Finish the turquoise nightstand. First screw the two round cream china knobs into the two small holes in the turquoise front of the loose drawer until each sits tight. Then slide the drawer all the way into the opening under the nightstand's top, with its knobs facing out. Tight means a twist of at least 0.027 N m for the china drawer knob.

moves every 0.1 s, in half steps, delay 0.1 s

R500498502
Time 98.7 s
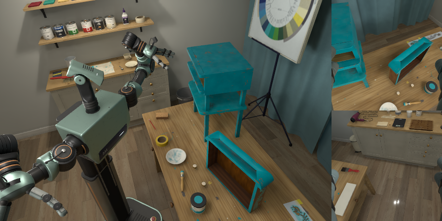C538 R409633308550550429417504444126t500425646i512574647m488574647e331666339 L495638528585550484480502402126t500575645i512426647m488426647e455671586

L512502492502502502500
L528508479505506505500
L547516468507510507500
L564522455506514509500e552496482
Re507506493 L573526451506514511500e540498483
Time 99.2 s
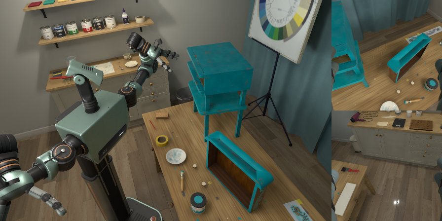C538 R408633309550550429417504444126t500425646i512574647m488574647e330665340 L501640523582554481475504403126t500575645i512426647m488426647e461670584

R500500500 L570532454508514510500e529498487
Re507504495 L566532456507514507500e554514476
R496500501 L563536457505514507500e545516478
R498498502 L566542456504516509500e532514484
L569550456504516509500e525516486
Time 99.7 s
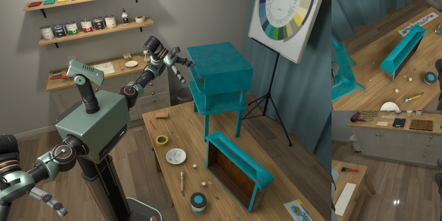C538 R409633308550550429417504444126t500425646i512574647m488574647e331665340 L520650510574562474462507408126t500575645i512426647m488426647e472672579

L569554458505516507500e523518488
Re498500502 L565554459503516505500e530530481
L560556461501516504500e542548471
L560562463501518506500e548560464
L560566465501518504500e540560463
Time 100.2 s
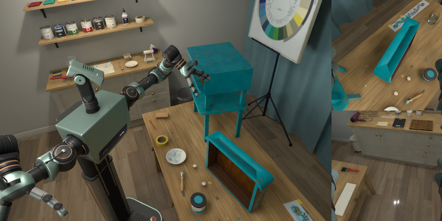C538 R409633308550550429417504444126t500425646i512574647m488574647e331665340 L538665499565568466448507415126t500575645i512426647m488426647e480679574

Re505504495 L558572462501516504500e534566462
L554574463501516504500
L552574463499516504500
L550578463500516502500
L547580466500514502500
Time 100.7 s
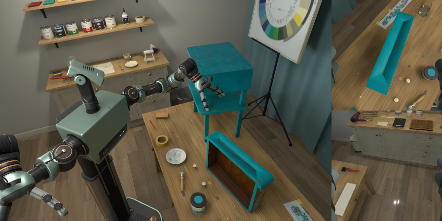C538 R409633308550550429417504444126t500425646i512574647m488574647e331665339 L553685489555571457435504424126t500575645i512426647m488426647e489697563

L543580466499514504500
L543582466499514504500
L542580463500514502500
L540582461500512502500
L537582458500512502500
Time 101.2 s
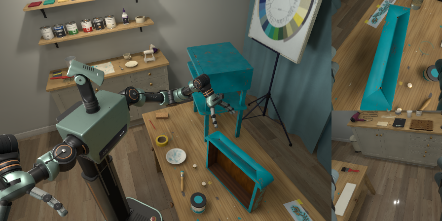C538 R409633308550550429417504444126t500425646i512574647m488574647e331665339 L565708479547573450425502433126t500575645i512426647m488426647e492715549

L535580458500512502500
L535582458502512502500
L533580457502512502500
L531582453502510502500
L529582453504510503500
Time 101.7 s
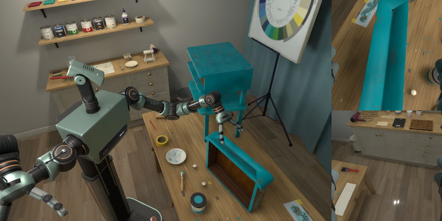C538 R409633308550550429417504444126t500425646i512574647m488574647e331665339 L575730467539574445418500442126t500575645i512426647m488426647e492728531

L525576456504510503500
L519556467504508501500
L510536478504504501500
L503514493
hold
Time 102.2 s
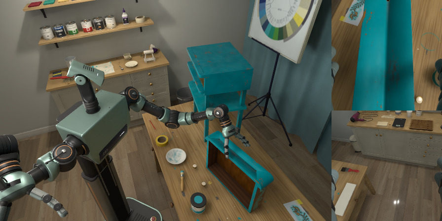C538 R409633308550550429417504444126t500425646i512574647m488574647e331665339 L580746457533577445414500448126t500575645i512426647m488426647e493732516

L497498504
hold
hold
hold
L499496504
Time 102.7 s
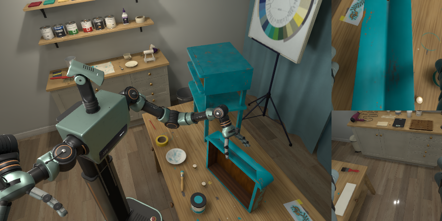C538 R409633308550550429417504444126t500425646i512574647m488574647e331666339 L580746457533577445415500448126t500575645i512426647m488426647e492732516

hold
hold
hold
L498510502t500495500i500505500m500505500
L498524502
L498536502t500495500i500505500m500505500
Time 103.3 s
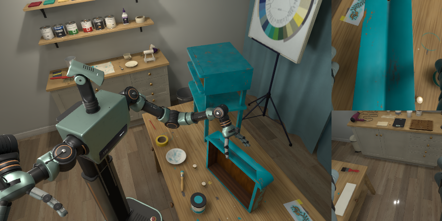C538 R409633308550550429417504444126t500425646i512574647m488574647e331665339 L580746457533577445415500448126t500574646i512427647m488427647e492732516

L498540502t500496500i500504500m500504500
L498544502t500499501i500502501m500502501
L499542504t500490503i500508502m500508502
L497534504t500499500i500501500m500501500
L498522502t500491501i500508501m500508501
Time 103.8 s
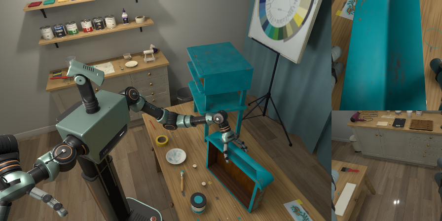C538 R409633308550550429417504444126t500425646i512574647m488574647e331665339 L580757457533577445415500448115t500567647i512435648m488435648e489735516

L498510502t500503498i500498499m500498499
Lt500497500i500502500m500502500
Lt500505498i500496498m500496498
L500498502i500497499m500497499
hold
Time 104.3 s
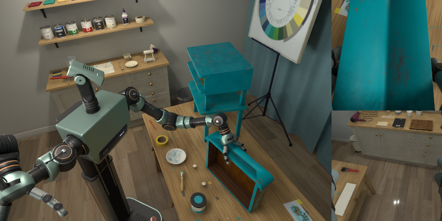C538 R409633308550550429417504444126t500425646i512574647m488574647e331666339 L580760457533577445415500448108t500563647i512438648m488438648e488736516

Lt500495500i500503500m500503500
Lt500493500
Li500504500m500504500
Li500504500m500504500
Li500504500m500504500
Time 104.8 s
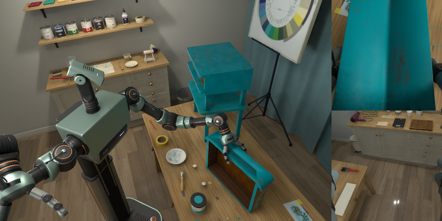C538 R409633308550550429417504444126t500425646i512574647m488574647e331666339 L580760457533577445415500448101t500559646i512441647m488441647e488736516

Lt500499500i500504500m500504500
Lt500498500i500505500m500505500
Lt500497500i500505500m500505500
Lt500497500i500505500m500505500
Lt500497500i500505500m500505500
Lt500497500i500505500m500505500
Lt500497500i500499500m500505500
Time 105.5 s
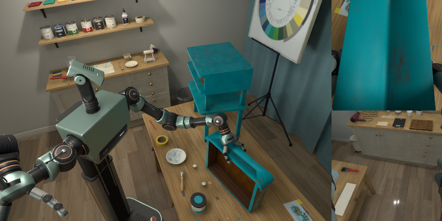C538 R409633308550550429417504444126t500425646i512574647m488574647e331666339 L580760457533577445415500448090t500555645i512448647m488449647e488736516

Lt500496500i500499500m500501500
Lt500496500m500499500
Lt500496500
Lt500491500i500509500m500510500
Lt500480499i500519500m500520499
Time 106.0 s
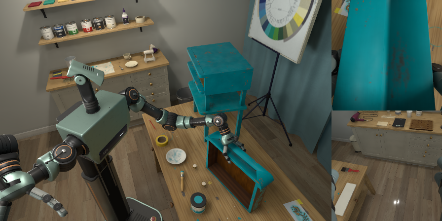C538 R409633308550550429417504444126t500425646i512574647m488574647e331666339 L580760457533577445415500448085t500551645i512447647m488449647e488736516

Lt500471496i500526498m500528497
hold
Lt500472496i500525498m500528497
hold
Li500526498
hold
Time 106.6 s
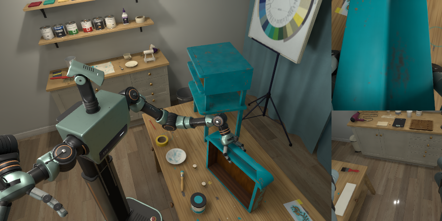C538 R409633308550550429417504444126t500425646i512574647m488574647e331666339 L580761457534577446415501447079t500547645i512450647m488451646e488737516

hold
hold
L497496504
L495494503
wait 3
L497488504
L497480506
L492468511
L487454516
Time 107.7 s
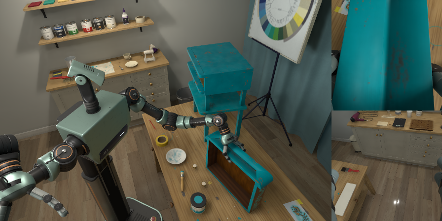C538 R410633308550550429417504444126t500425646i512574647m488574647e331666340 L580760458533577446415500448079t500546645i512450647m488451647e488737517

L476456532
L465460544
L459474555
L456484559
L458494559
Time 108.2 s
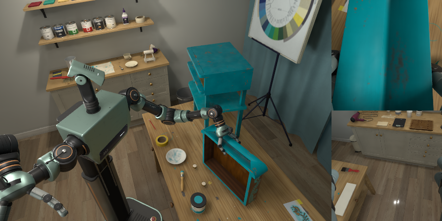C538 R409633308550550429417504444126t500425646i512574647m488574647e331666339 L573753468534577445415500448079t500546645i512450647m488451647e486736529

L458492559500498500500
L457492557
L457494555
L460502551
L463512546
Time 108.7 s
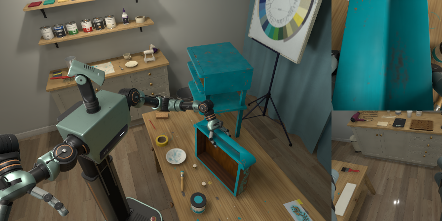C538 R410633308550550429417504444126t500425646i512574647m488574647e331666339 L563753482534577446415500447079t500546645i512450647m488451647e478730552

L474518532
L484518519
L492514509
L493508503
L496502501
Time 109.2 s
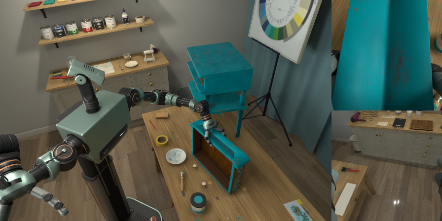C538 R410633309550550429417504444126t500425646i512574647m488574647e331665340 L558759488534577445415500447079t500546645i512450647m488451647e472723564

L496500501
L495498503
hold
hold
hold
L498502502t500487500i500514500m500515500
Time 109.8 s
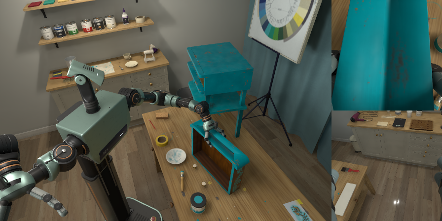C538 R409633308550550429417504444126t500425646i512574647m488574647e331665339 L558760488534577446415500447079t500546645i512450647m488451647e472724563

L498504502t500501500i500500501m500500501
L498504502t500501500i500498500m500498500
Lt500501500i500497500m500497500
Lt500502501i500497500m500497500
Lt500508501i500493500m500493500
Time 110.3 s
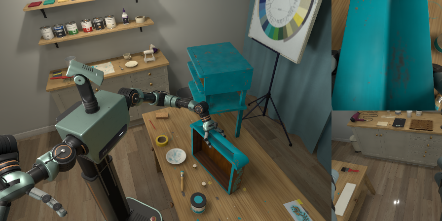C538 R409633308550550429417504444126t500425646i512574647m488574647e331666339 L558761488534577446415500447086t500550644i512447647m488448647e472724563

Lt500519501i500485500m500484500
Lt500517500i500488499m500483499
Lt500515498m500491499
Lt500505499
Lt500500501i500499500m500501500
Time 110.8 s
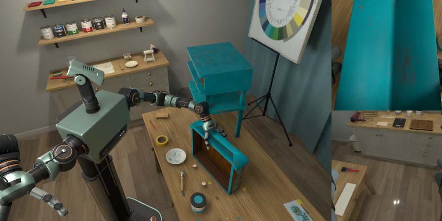C538 R409633308550550429417504444126t500425646i512574647m488574647e331666339 L558761488534577446415500447122t500572645i512433646m488431646e472724563

Lt500497501
hold
Lt500499500i500499500
Lt500502500i500497500m500498500
Lt500505500i500495500m500496500
Lt500505500i500495500m500495500
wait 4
L498476502t500495500i500505500m500505500
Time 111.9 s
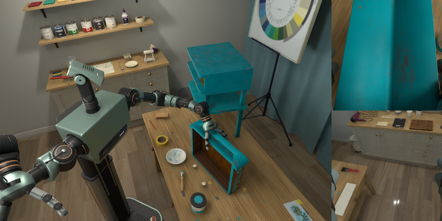C538 R409633308550550429417504444126t500425646i512574647m488574647e331666339 L558761488534577446415500447126t500575645i512426646m488426646e472724563

L498454502t500488500i500513500m500513500
L498444502t500488500i500512500m500512500
L498446498498500500500t500490500i500511500m500512500
L507456487494500491500t500493500i500512500m500512500
L515466474489498484500t500495500i500512500m500512500
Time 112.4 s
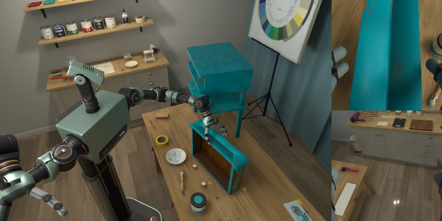C538 R409633308550550429417504444126t500425646i512574647m488574647e331665339 L558750487535576445415500447102t500561646i512441647m488442647e474718566

L517470463484498477500t500495500i500511500m500512500
L517470452479498472500t500494500i500512500m500512500
L508478447477498471500t500492500i500505500m500505500
L501488443477496471500t500491500i500505500m500505500
L488498445477494471500t500491500i500503500
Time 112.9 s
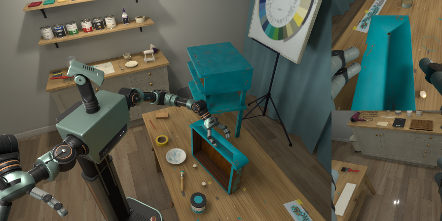C538 R409633308550550429417504444126t500425646i512574647m488574647e331665339 L563743476551557435417510445078t500551646i512456647m488457647e473723563

L478504445475492471500t500502500i500501500m500501500
L458506445477492473500t500495499i500507499m500507499
L438504443478492475500t500499499i500501500m500501500
L420500448483494484500t500496499
L409502454487498495500t500496500i500501500m500501500
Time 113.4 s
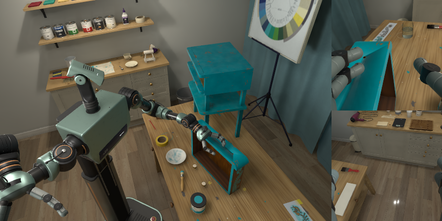C538 R409633308550550429417504444126t500425646i512574647m488574647e331665339 L553744460566529430425517436067t500545645i512461646m488461646e459740554

L409520464495504507500t500497500i500499500m500499500
L423544475501510518500
L449570490506512523500i500499500
L473590505509510526500
L485602513512508525500m500499500
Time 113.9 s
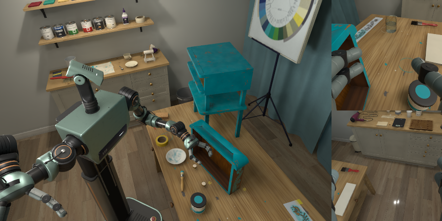C538 R409633308550550429417504444126t500425646i512574647m488574647e331665339 L534755453559535427421507440065t500542645i512460647m488460646e442749547

L490604519512504523500
L490604520511500518500
L488600522511498516500
L485600524511496514500
L485602526512492512500
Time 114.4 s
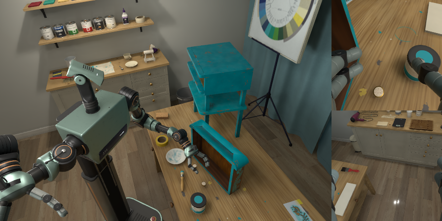C538 R409633308550550429417504444126t500425646i512574647m488574647e331665339 L531783458550552431419499441065t500542645i512460647m488460646e437751544

L485602528513490509500
L485596528515488509500
L487578524513490507500
L493554517509492504500
L496530511
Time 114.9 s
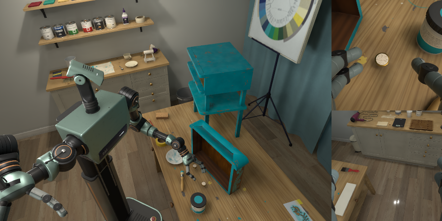C538 R409633308550550429417504444126t500425646i512574647m488574647e331665339 L528807464551563441425499434065t500542645i512460647m488460646e431754537

hold
hold
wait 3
L502500500
hold
hold
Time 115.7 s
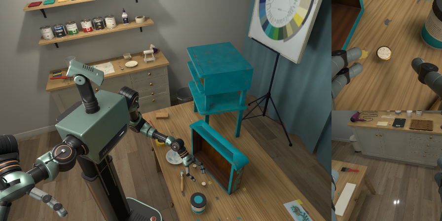C538 R409633308550550429417504444126t500425646i512574647m488574647e331665339 L527810465551564443426500433065t500542645i512460647m488460646e430755536

hold
L504510499t500495500i500505500m500505500
L509522494
L514532489t500497500i500502500m500502500
L517536487t500489499i500508499m500508499
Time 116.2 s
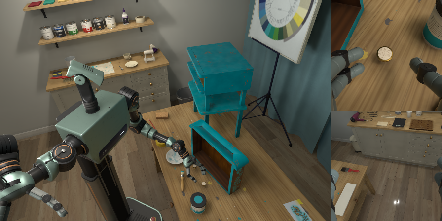C538 R409633308550550429417504444126t500425646i512574647m488574647e331665339 L529812464551564443425500433059t500539645i512463647m488463646e431755534

L519538483t500497500i500503500m500503500
L520534481t500501500i500500501m500500501
L516526483i500497501m500497501
L510518488i500498500m500498500
L505508495
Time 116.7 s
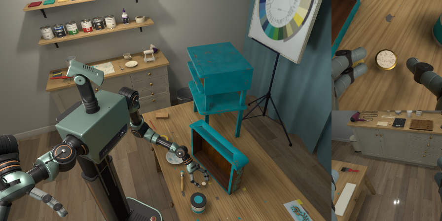C538 R409633308550550429417504444126t500425646i512574647m488574647e331665339 L534821459551564443425500433053t500536645i512465647m488465647e436758525

hold
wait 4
L499500504
hold
hold
hold
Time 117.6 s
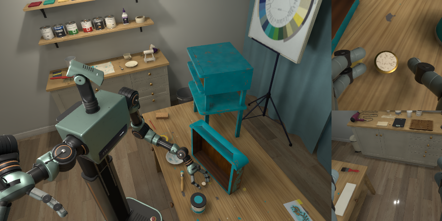C538 R409633308550550429417504444126t500425646i512574647m488574647e331665339 L534823458551564443425500433055t500537645i512464647m488465647e437758524

Lt500495500i500505500m500505500
hold
Li500505500m500505500
Lt500496500i500505500m500505500
Lt500496500i500505500m500505500
Lt500496500i500505500m500505500
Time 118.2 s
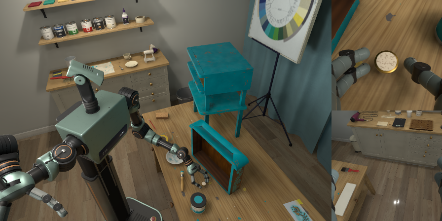C538 R409633308550550429417504444126t500425646i512574647m488574647e331665339 L534823458551564443426500433043t500531645i512471647m488471647e437758524

Lt500496500i500505500m500505500
Lt500496500i500505500m500505500
Lt500496500i500505500m500505500
Lt500496500i500505500m500505500
Lt500496500i500505500m500505500
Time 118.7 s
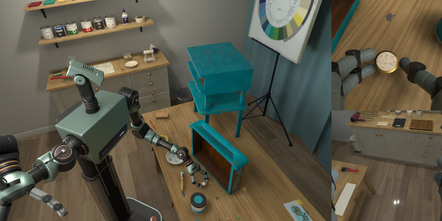C538 R409633308550550429417504444126t500425646i512574647m488574647e331665339 L534823458551564443426500433029t500525645i512478647m488478647e437758524

Lt500496500i500505500m500505500
Lt500501500i500500499m500505500
Li500500499m500505500
Lm500505500
Lm500505500
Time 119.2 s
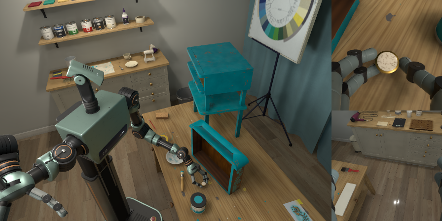C538 R409633308550550429417504444126t500425646i512574647m488574647e331665339 L534823458551564443426500433025t500524645i512479646m488485647e437758524

Lm500505500
Lm500505500
Lm500501500
Lt500496499i500502500m500502499
Lt500492498i500505499m500504498
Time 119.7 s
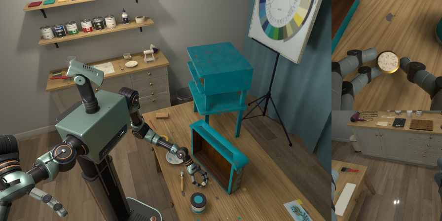C538 R409633308550550429417504444126t500425646i512574647m488574647e331665339 L534823458551564443426500433023t500525645i512480646m488489647e437758524

Lt500494498i500504499
Lt500494499i500504499m500505498
Li500505499m500506498
hold
hold
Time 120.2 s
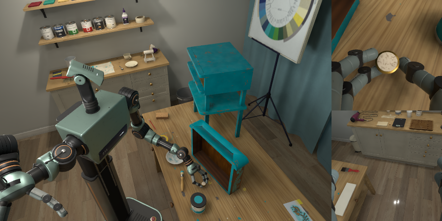C538 R409633308550550429417504444126t500425646i512574647m488574647e331665339 L534823458551564443426500433021t500523645i512481646m488490647e437758524

Lt500494498
Lt500493498
hold
L498484502i500505498m500506497
L498462502
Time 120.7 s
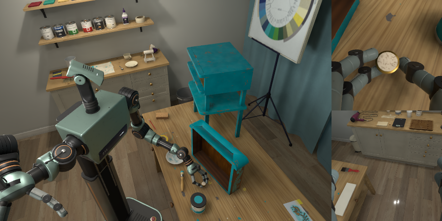C538 R409633308550550429417504444126t500425646i512574647m488574647e331665339 L534823458551564443426500433020t500523645i512481647m488490647e437758524

L503444496t500493498
L510438490498502500500
L518430483t500492498
L521416477496502501500
L522404472496502501500i500506499
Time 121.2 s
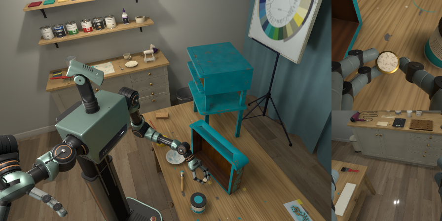C538 R409633308550550429417504444126t500425646i512574647m488574647e331665339 L537807455551564442425499434020t500523645i512481646m488490646e437757526

L522402472i500506498m500507497
L519402473498502500500
L517400475496502499500
L515398476
L513398476
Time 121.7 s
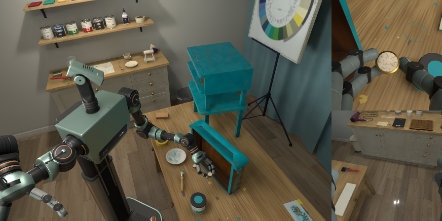C538 R409633308550550429417504444126t500425646i512574647m488574647e331665339 L542782448550562439424497435020t500523645i512481646m488490646e445757524

L515398476498500500500
L514402480496500499500
L519400483
L525402488498498500500
L540406495500496500500
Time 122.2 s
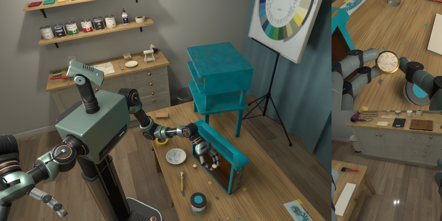C538 R409633308550550429417504444126t500425646i512574647m488574647e331665339 L547755442550561439424497435020t500523645i512481646m488490646e456755517

L554420506502494500500
L570436517502490500500
L582450530504488501500
L587460537506488501500
L588466539506488503500
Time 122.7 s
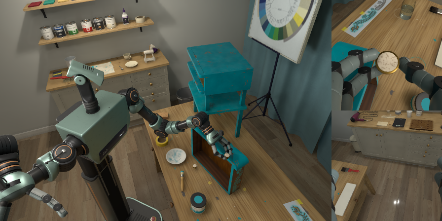C538 R409633308550550429417504444126t500425646i512574647m488574647e331666339 L564738445554563444430498429020t500523645i512481646m488490646e475747513

L576472537504490503500
L561476532502492500500
L537484521500494500500
L514492511
hold
